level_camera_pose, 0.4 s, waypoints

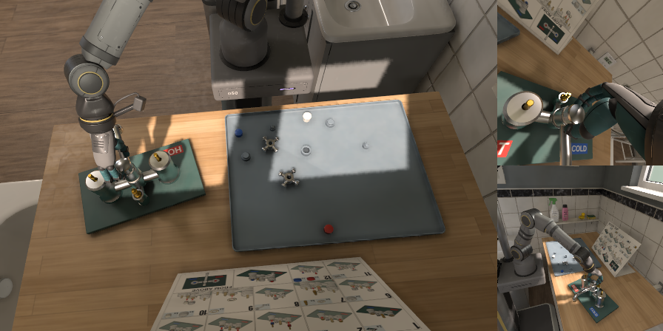R -303 634 296, 1 99 14, -16 14 -98, 37, tips 13 14 105, 20 64 105, 5 64 105. Base. Camera 1600, -3 91 41, 100 3 0
R424658324501599514484514402037t500500500i500500500m500500500 B500500500

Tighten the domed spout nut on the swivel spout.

R424658324491599508575512435037m499500499
